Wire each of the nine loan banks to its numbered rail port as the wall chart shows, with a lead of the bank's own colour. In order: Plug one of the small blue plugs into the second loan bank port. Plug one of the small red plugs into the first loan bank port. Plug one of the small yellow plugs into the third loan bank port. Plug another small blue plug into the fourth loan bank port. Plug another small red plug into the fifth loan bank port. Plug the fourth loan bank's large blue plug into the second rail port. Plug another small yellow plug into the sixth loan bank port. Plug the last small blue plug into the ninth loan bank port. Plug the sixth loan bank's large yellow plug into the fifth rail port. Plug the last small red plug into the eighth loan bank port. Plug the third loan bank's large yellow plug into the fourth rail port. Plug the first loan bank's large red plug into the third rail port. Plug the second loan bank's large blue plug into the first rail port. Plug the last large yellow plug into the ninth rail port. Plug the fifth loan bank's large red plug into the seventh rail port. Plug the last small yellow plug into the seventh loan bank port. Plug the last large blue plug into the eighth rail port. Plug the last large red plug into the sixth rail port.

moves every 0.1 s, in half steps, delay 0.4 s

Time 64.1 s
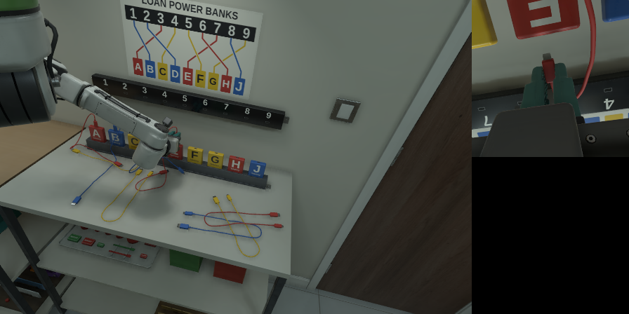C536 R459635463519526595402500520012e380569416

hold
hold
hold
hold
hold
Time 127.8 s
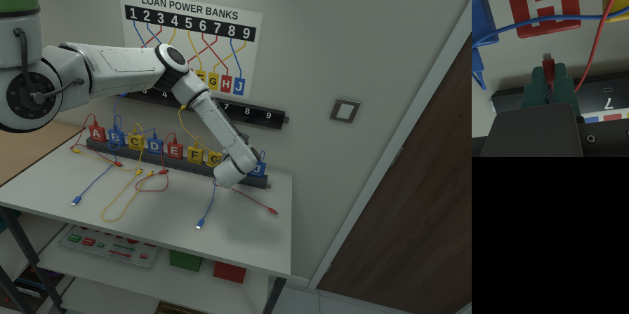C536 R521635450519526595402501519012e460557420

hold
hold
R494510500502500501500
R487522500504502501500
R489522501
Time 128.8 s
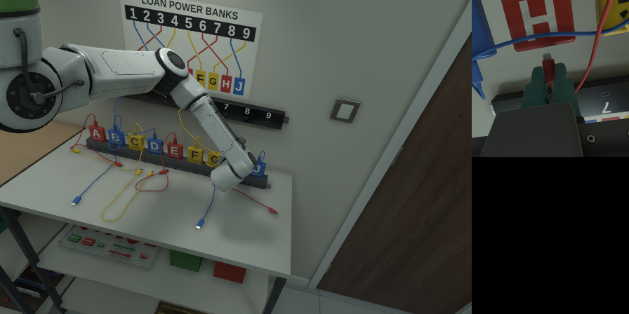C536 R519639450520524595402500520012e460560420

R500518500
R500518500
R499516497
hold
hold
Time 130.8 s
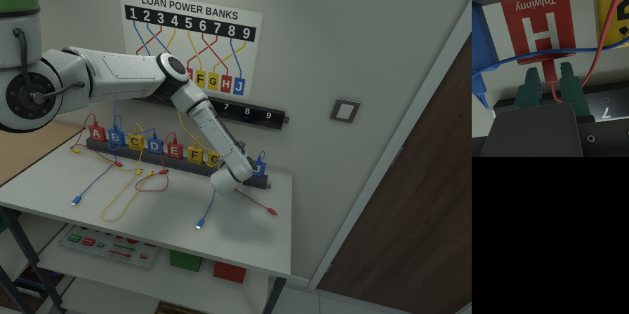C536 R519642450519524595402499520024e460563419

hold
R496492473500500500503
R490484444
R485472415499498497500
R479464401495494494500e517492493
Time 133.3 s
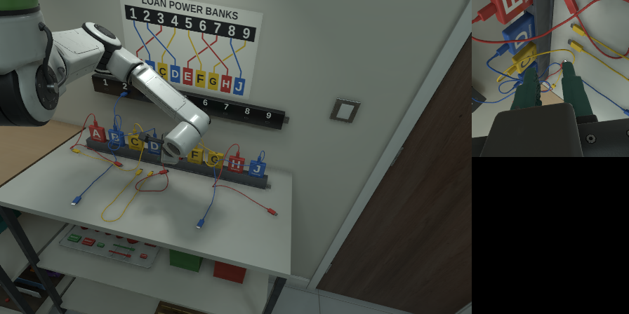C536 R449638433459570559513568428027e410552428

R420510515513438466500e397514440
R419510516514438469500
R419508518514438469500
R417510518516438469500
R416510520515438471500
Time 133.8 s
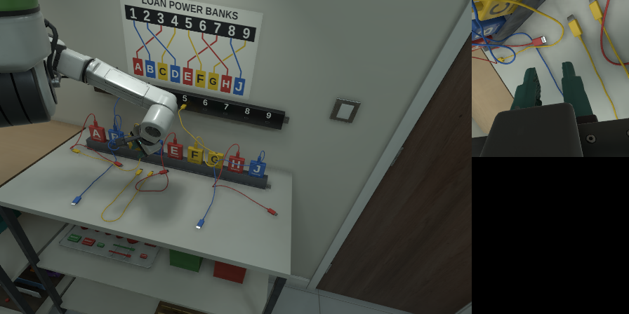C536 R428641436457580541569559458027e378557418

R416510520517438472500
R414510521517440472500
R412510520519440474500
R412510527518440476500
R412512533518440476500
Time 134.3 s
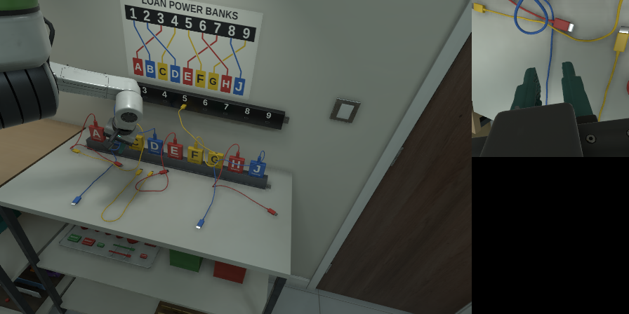C536 R406643442461588528592537513027e355563399

R409516536518440476500
R406522538517442478500e491534455
R412534548517444480500e504538474
R421546557516450482500e516540495
R448556553512468489500e523536514
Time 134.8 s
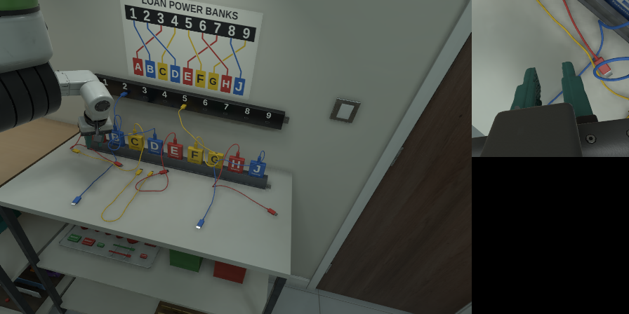C536 R383646449469592522575509565027e344572379

R474554542506488495500
R492534525
R499512508
hold
hold
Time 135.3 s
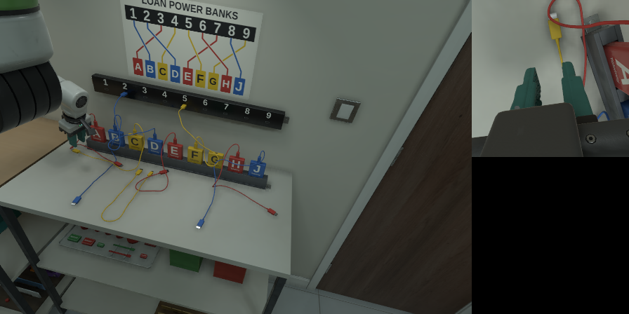C536 R362657462475594522538489592027e346582374

hold
R496516505501498503500
R493536510
R487544515501498503500
R481540515501498504500
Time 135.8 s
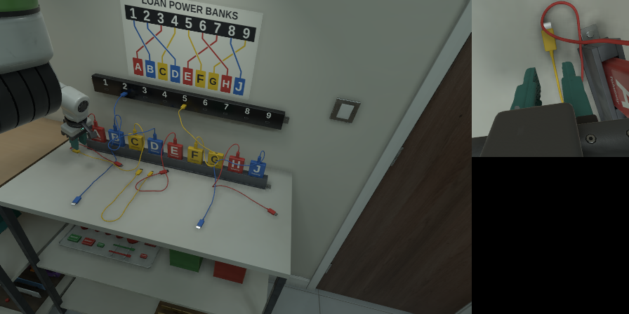C536 R361661465476594522537488592027e348585376

R472528516
R470516516
R479506508502500501500e501494504
hold
R498498499
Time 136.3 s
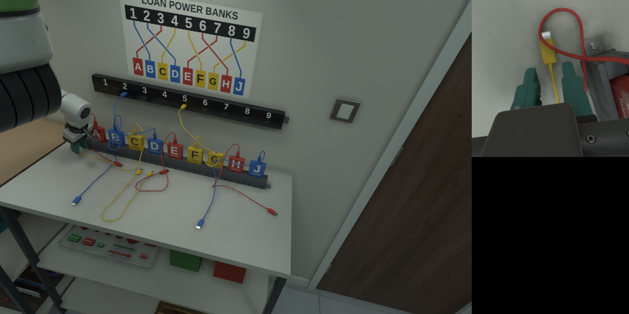C536 R358670468473594522536488593027e351588379

R498500499500500500473
hold
hold
hold
hold
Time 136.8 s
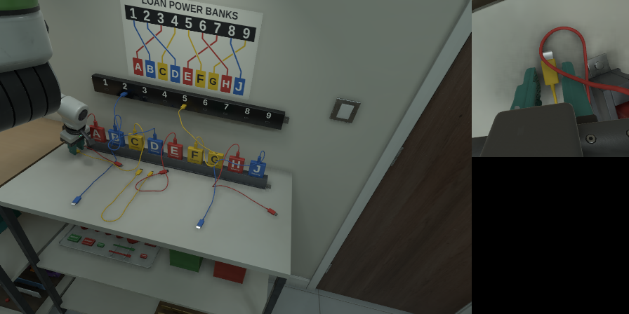C536 R354672470472593523536488593027e352588380

hold
hold
hold
hold
R519488487
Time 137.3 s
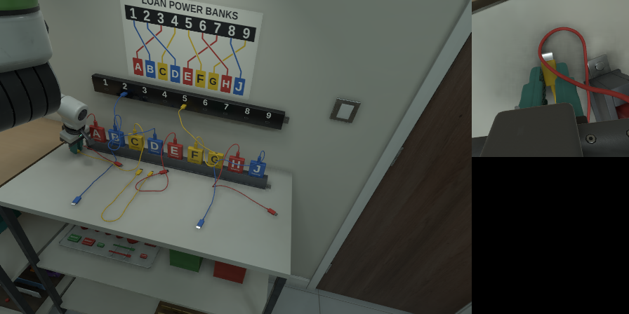C536 R354672470472593523536488593015e352588380

R534472473500502500500
R525446453500510500500
R506424441498520499500e448464433
R503404451499528497500e447446443
R516394469497534497500
R545400485496538499500
R571414489496540499500
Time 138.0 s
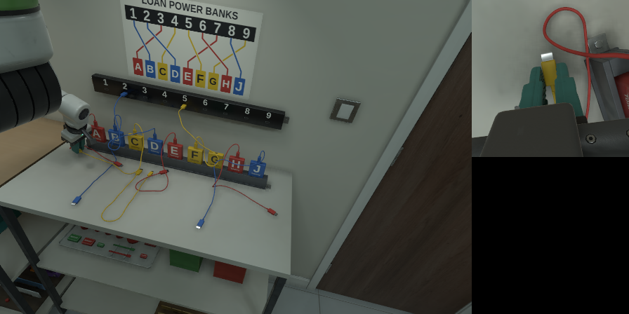C536 R358666464473593524539488591015e348587375

R590430495496542499500e492458518
R595440497496544499500e497460529
R597444497496544501500e502466534
R598446495494544500500e506470540
R597448497494546500500e511468545
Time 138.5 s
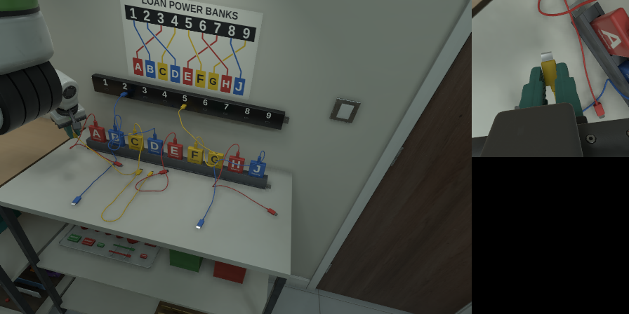C536 R366641456482594529565489576015e339574366

R597450499496546501500e517468552
R597450504495544503500e522472557
R598454510495544503500e531472567
R598460523497542503500e540472573
R597468537499540504500e551476579
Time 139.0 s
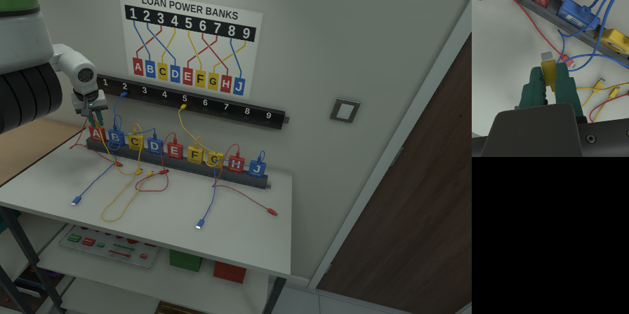C536 R392626455494595530589491544015e340564376

R594480553503538505500e561486580
R588490568507536504500e564488575
R578496579509532505500
R568500584511526504500
R547502578510514503500
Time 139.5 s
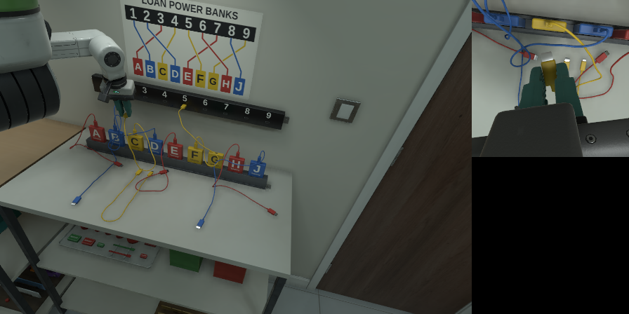C536 R418615459503596527600495506015e349557394

R524500562
R508498536503500499500
R502500513
hold
hold
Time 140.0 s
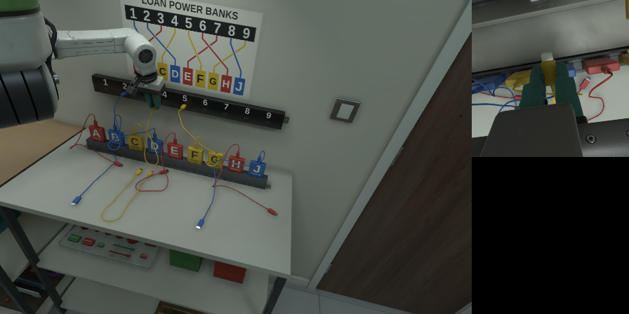C536 R437614478506594532598500481015e366556411

hold
hold
hold
hold
hold
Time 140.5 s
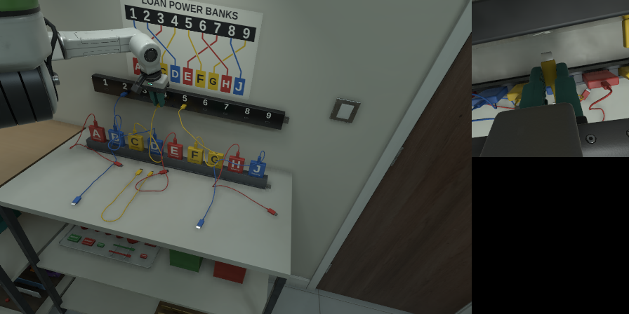C536 R439614483507594533598500481015e369556413

hold
hold
hold
hold
hold
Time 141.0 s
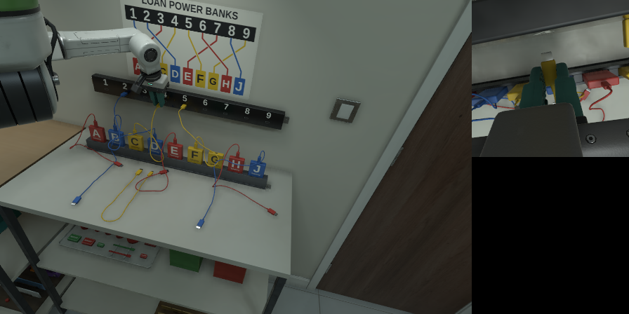C536 R439614483507594533598500481015e369556413

hold
hold
hold
hold
hold
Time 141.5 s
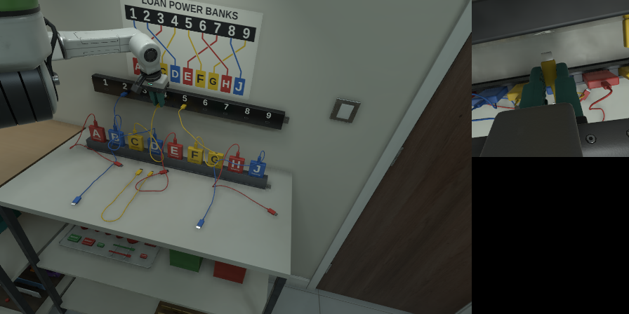C536 R439614483507594533598500481015e369556413

hold
R506496508501502498500
R509494518501504498500
R509496518
R504498514e508492507
R503500511
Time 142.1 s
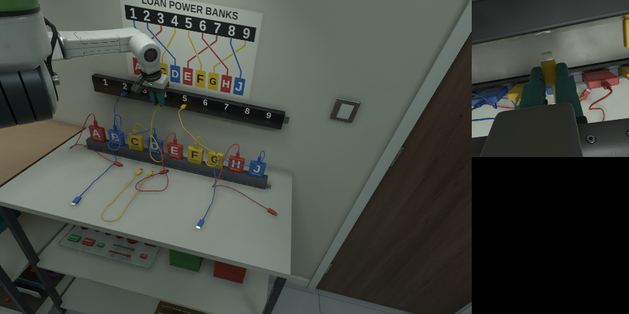C536 R439614483507594534598500480015e369556413

R500500513
R503500516
R502498520
R504498522503500499500
R505498525
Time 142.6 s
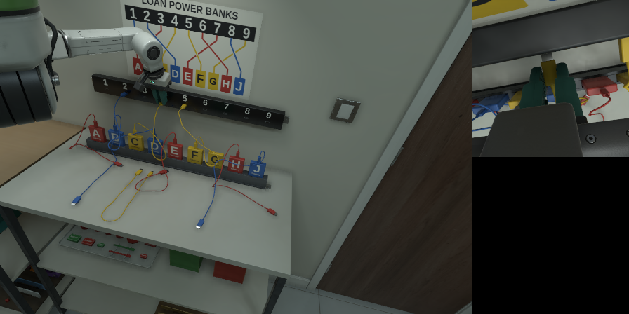C536 R440614487508594533598499479015e372556414

R503500524
hold
hold
hold
R501498504
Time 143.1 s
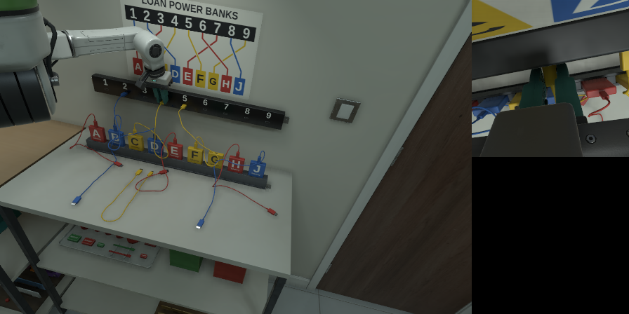C536 R441614489508595531598498479015e374556416

R501498498506500500512
R499498496
hold
hold
hold
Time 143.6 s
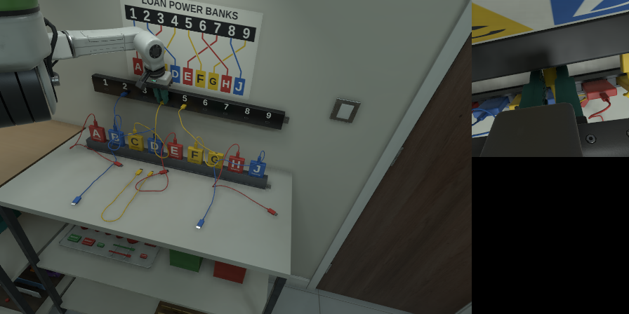C536 R441614489508594533598499479015e374556416

hold
R500500500
hold
hold
R495476488
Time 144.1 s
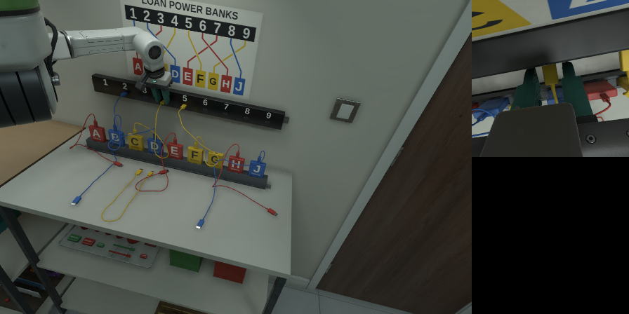C536 R441614489508594534598499479027e373556415

R489454469500504500500
R473450439496520505500e453490468
R462466415491540510500e444502457
R454484401488552511500e435502446
R450502400489558509500
R442520406489562507500
R434534416489566507500
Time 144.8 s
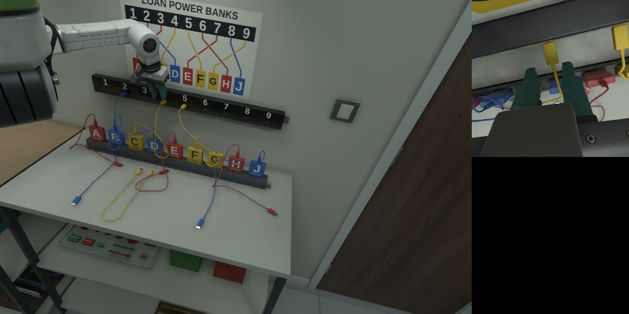C536 R438606482509594533596500473027e368554412

R427550433492568506500e448528427
R421562450493568502500e454532427
R422572469496566499500e467536437
R423576486499566497500
R425580497501566496500
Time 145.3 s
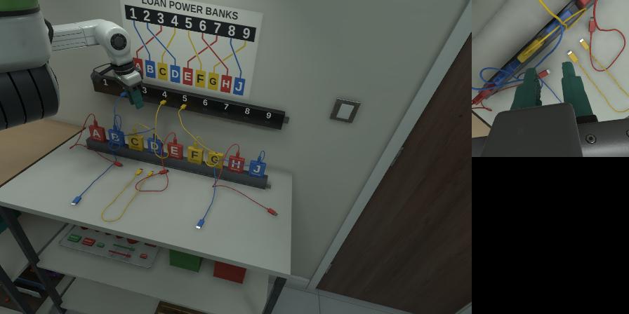C536 R423608459515597519570503428027e351557396

R427582504506566495500
R431584507508564496500
R438588510510562495500
R455596515512558495500e518542502
R475602519511550497500e527542515
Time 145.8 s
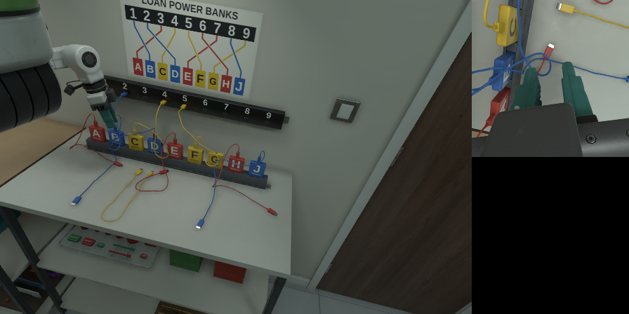C536 R403627452523597505516501401027e343567380

R498590520509532499500e531540522
R513570519504514499500
R513538512
hold
hold
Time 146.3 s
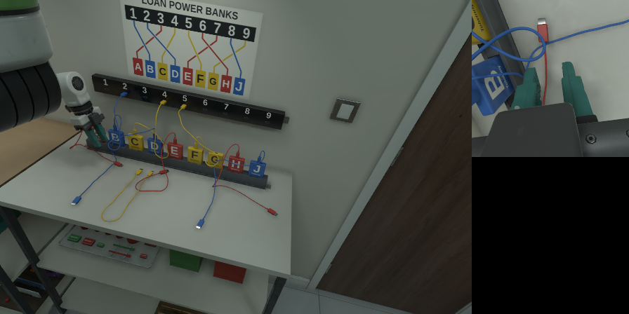C536 R389652455529596499464510407027e347579379

hold
hold
R508518501501500498500
R517538499499500497500
R532538493497500495500
R540526487
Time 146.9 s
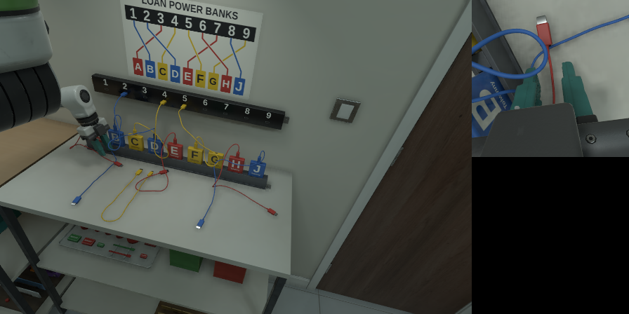C536 R391661458529596499459512410027e351584382

R540524487499500497500
R532526491501500498500
R518518495
hold
hold
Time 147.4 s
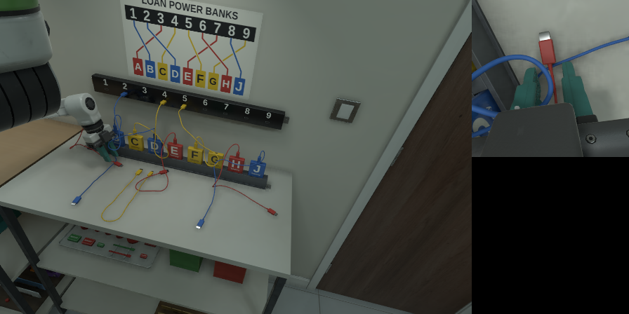C536 R397668457532595498459512410027e354589382

R501500498500500500473
hold
hold
hold
hold
hold
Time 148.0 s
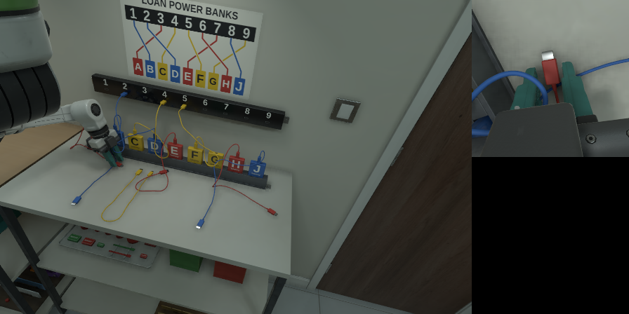C536 R401672455532595499459513410027e356592382

hold
hold
R494488479e482490484
R487472456498496499500
R482444444497480501500
R483420446494464505500
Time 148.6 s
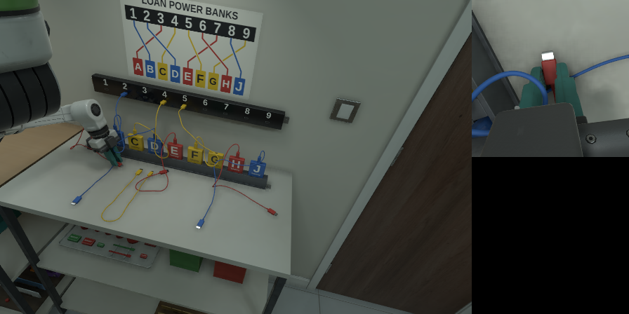C536 R401672455532595499459513410015e356592382

R492404466494450506500e456454459
R501400490494442506500e467450483
R512402510494438505500e479454502
R517408520495436503500e487460515
R519412525497434501500
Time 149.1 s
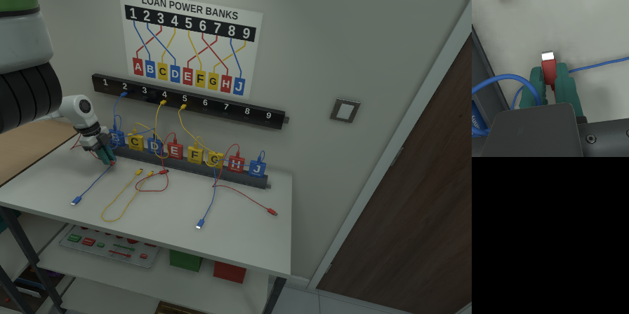C536 R398661445531595502472511405015e346587371

R523416528497432501500
R525420533498432499500
R528426538501432498500
R531432548502432494500e517470552
R534440559504434495500e523470560
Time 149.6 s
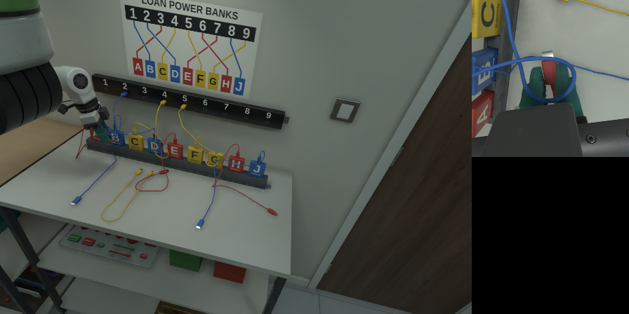C536 R400636447523596513527506404015e341575371

R533458573504436493500e534484565
R536476587507438492500e545492571
R535490595507440492500e551498571
R532498598507448492500e557498571
R523502587504468495500e551496558
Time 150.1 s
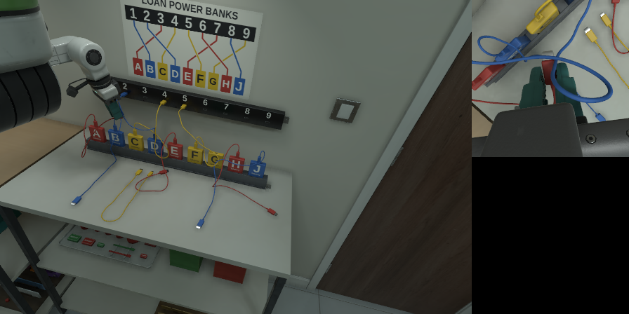C536 R408617459514596524578505437015e345567383

R514500567503488499500e539494542
R507498538e521496521
hold
hold
hold
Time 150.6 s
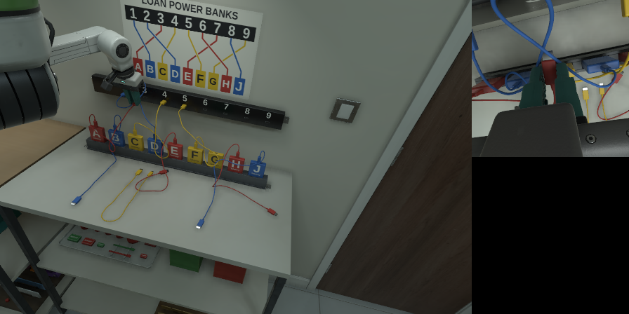C536 R417615482507594532598500479015e358566401

hold
hold
R501502498
hold
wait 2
R505500510496498501500
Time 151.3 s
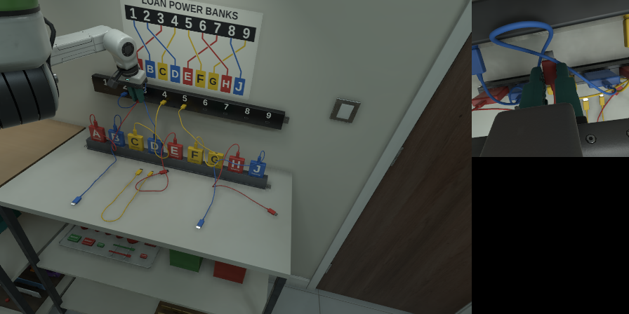C536 R418614487506594533598500480015e361566404

R510500520491496503500
R510500520492496504500
R505500516
R500498513
R502498513
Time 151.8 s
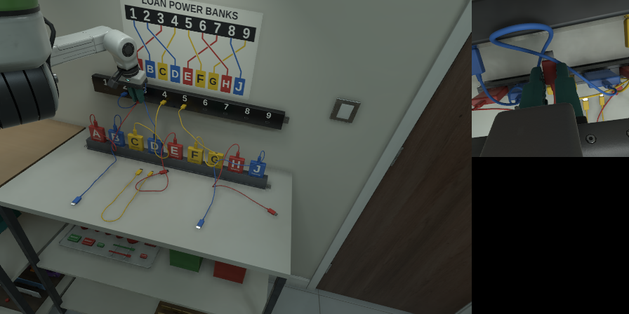C536 R418615487506594532598500481015e362565405

R503498518
R504498527
R505500531
R504500533
hold
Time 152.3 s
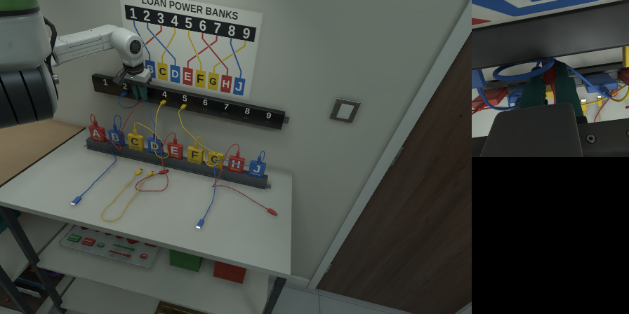C536 R420615491504596528598501482015e367564409

hold
hold
R504500528
R505500531
R505500531
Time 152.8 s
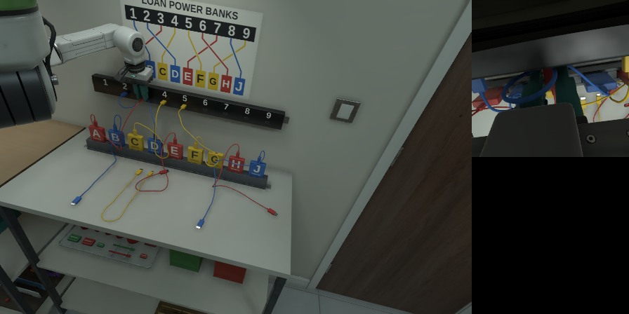C536 R420615492503597525598501482015e370563411

hold
hold
R502500515
R499500502
R496500480e470506476
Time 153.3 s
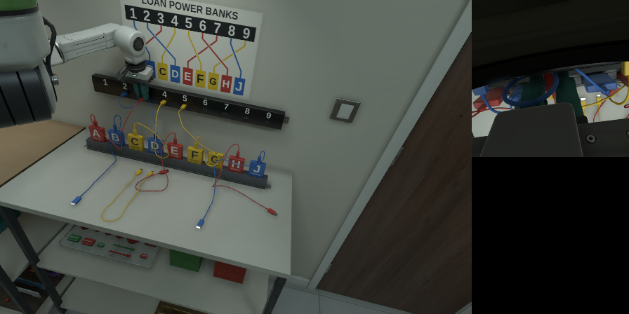C536 R420615493503597524598501482015e371563412

R492502458e463506470
R490504440e459508464
R489506436
R490504438
R490504446
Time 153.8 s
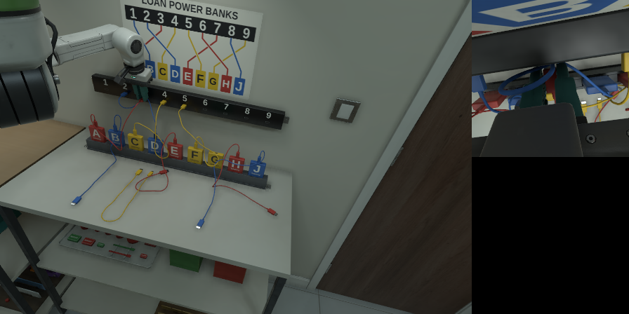C536 R420615491504596529598502482015e367564410

R494504467
hold
hold
hold
hold
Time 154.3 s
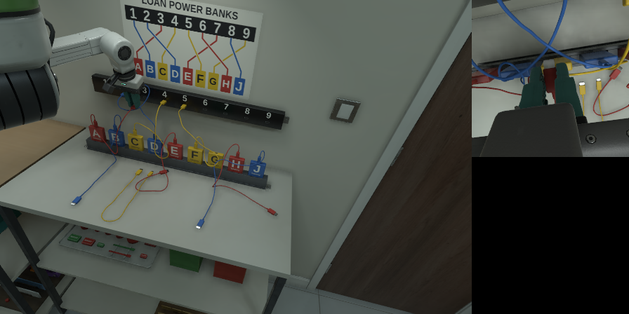C536 R417616476504595530598501482015e357567400

hold
hold
R496498473500506500500
R492500445501514498500e468504461
R486502418501530498500e452510434
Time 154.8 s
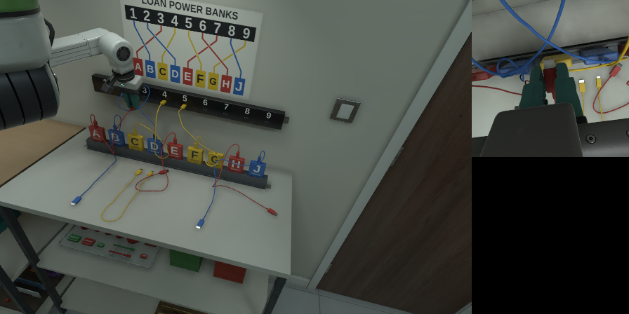C536 R416616475504596529598501482015e357567399

R482508404501544498500e446514418
R481518402501552498500
R482530404501556498500
R483544413499560497500
R485556422499562497500
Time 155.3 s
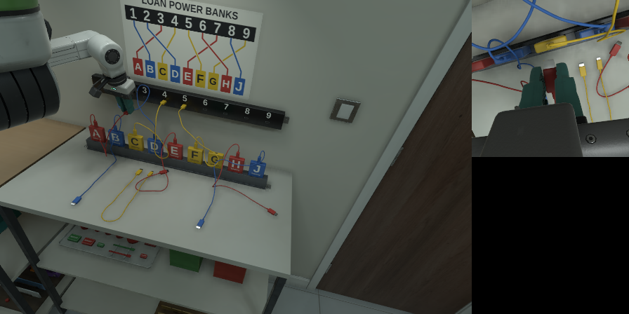C536 R414616463509595529594501467015e350568391

R487566435501562496500e486528431
R490574444501562496500
R492582451501560498500
R494588458503560499500
R495592463503560497500
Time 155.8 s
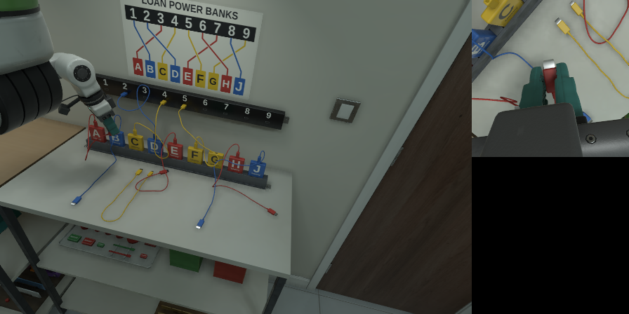C536 R409627440525595521565500424015e340575368

R494594467501556496500
R496598473501552498500
R499598483503544499500e521530513
R500578494502526501500
R500550500
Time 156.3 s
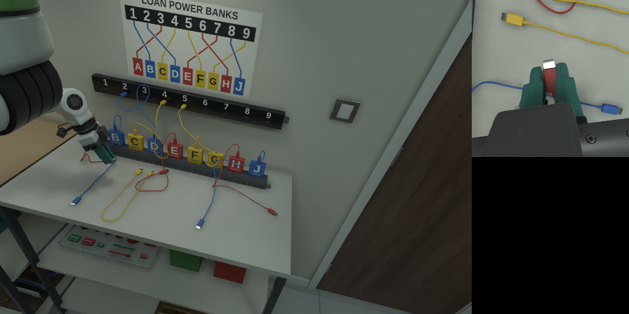C536 R407650428535593506516500401015e340584357

R499530502
R500518500500500500500
R500508500
hold
hold
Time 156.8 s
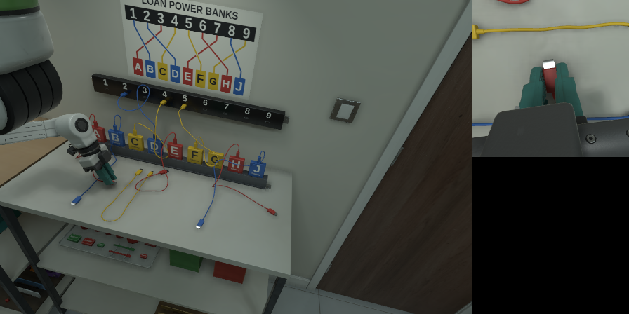C536 R407670425536593497490501400015e345592359

R500502500500500500511
hold
hold
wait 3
R496498501499500502500
R487498500499500504500
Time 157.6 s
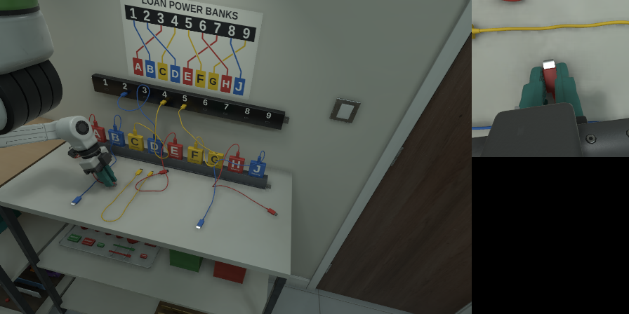C536 R407672425537593497490501401016e346593359

R485500500498500506500
hold
hold
hold
hold
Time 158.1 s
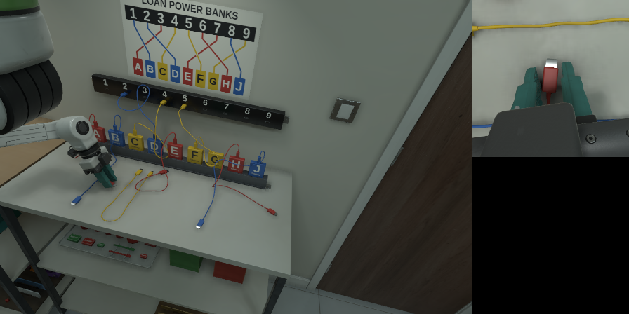C536 R406672426535593497490500400026e345592359

R497498501503516505500
R495498503503534511500
R493500502502540513500
R493500502502538513474
R497498503501524509500
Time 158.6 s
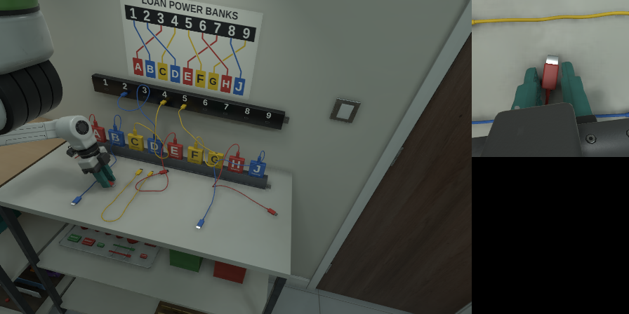C536 R405672426534594496490500400026e345592359

R500498500501510503500
hold
hold
hold
hold
